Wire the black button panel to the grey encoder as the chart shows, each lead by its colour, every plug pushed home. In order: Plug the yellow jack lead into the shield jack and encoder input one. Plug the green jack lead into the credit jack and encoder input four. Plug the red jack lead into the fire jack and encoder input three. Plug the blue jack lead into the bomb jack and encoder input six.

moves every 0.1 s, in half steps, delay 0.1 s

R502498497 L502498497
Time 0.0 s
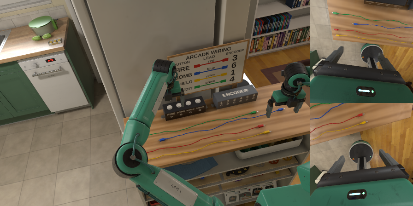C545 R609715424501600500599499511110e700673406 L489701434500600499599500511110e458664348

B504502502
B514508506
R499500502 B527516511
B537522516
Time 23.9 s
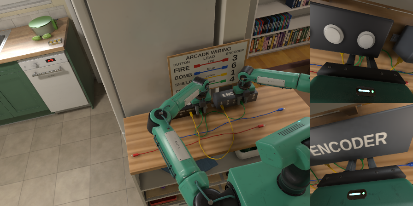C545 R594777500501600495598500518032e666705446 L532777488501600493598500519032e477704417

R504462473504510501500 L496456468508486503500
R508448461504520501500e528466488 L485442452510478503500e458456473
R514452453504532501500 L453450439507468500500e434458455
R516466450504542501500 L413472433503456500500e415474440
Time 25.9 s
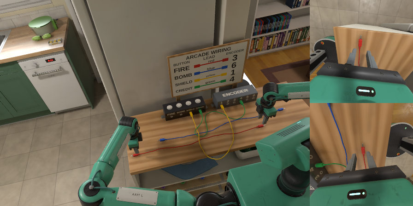C545 R611773460500600500523500403032e697695431 L438773427501600500486500599032e419705336

L485502490499492502500
R504500498500502500500
L501496498
L501496498
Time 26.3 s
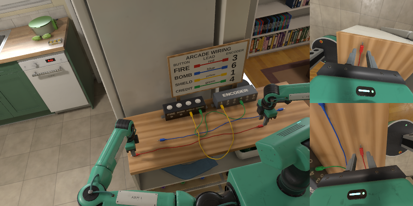C545 R612774460500600500520500402032e698696430 L436773426500600500482500598032e419706335

hold
hold
L503498500
R504500498 L506498499
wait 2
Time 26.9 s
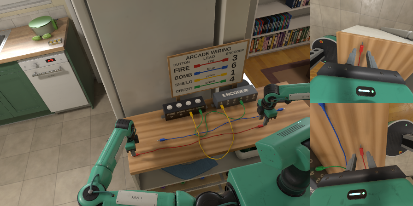C545 R612774459500600500520500402032e698696430 L436774426500600500482500598032e419706335

R503498500
hold
R501502498 L503500500
R498510496500502500500 L506508499
R495524497 L507522500
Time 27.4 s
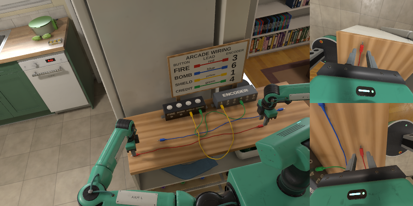C545 R612775459500600500519500402032e697696431 L436774426500600500482500598032e419706336

R495538497500502500500 L507538500
R497540498 L504542501
R500534497 L503532500
R501520498 L502518497
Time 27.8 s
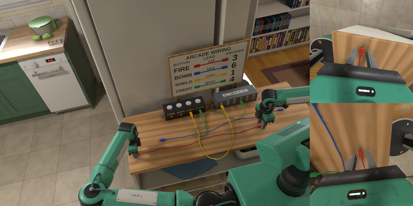C545 R611783459500600500519500402032e696700432 L437783426500600499482501598032e419707337

R502512497 L502508497
L501504498
hold
hold
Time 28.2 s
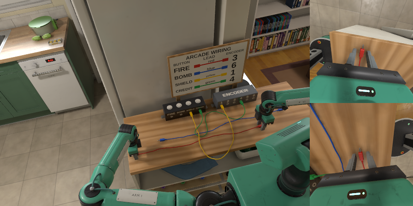C545 R611784459500600500519500402032e696701433 L437784426500600500482500598032e419707338

R501502498500500500468 L501500498502500501468
Re496496502
hold
hold
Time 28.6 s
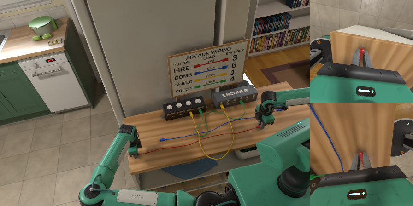C545 R611784459500600500519500402012e695700433 L437784426500600500482500598012e419708337

hold
hold
R499490504502496501500 L507488505500504500500
R497476508502490501500 L513474509500510500500e502488514
R491454509500480500500 L524452515500520500500e505476521
